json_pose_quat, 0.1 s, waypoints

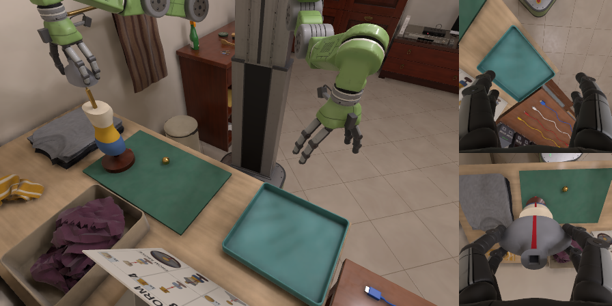R 565 -343 390, 0 0 -100, 12 99 0, 92, tips 19 -56 147, 18 52 147, -18 55 147, -18 -56 147. L 481 384 292, 0 0 -100, -64 77 0, 126, tips 18 74 147, 18 -74 147, -18 -74 147, -18 74 147. Base. Camera 1015 364 739, -65 -31 -69, -43 90 -1
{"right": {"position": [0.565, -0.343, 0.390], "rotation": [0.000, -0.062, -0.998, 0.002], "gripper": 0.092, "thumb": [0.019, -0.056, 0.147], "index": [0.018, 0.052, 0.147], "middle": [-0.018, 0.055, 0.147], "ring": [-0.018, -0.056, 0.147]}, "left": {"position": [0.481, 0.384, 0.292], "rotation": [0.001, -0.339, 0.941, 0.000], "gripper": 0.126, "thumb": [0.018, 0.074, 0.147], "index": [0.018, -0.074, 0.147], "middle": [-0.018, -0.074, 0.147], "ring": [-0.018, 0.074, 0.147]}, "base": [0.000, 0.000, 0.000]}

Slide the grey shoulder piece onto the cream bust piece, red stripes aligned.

{"right": {"position": [0.564, -0.341, 0.388], "rotation": [-0.001, -0.058, -0.998, 0.001], "gripper": 0.077, "thumb": [0.019, -0.044, 0.148], "index": [0.020, 0.033, 0.147], "middle": [-0.016, 0.034, 0.147], "ring": [-0.016, -0.033, 0.147]}, "left": {"rotation": [0.001, -0.339, 0.941, -0.001]}}
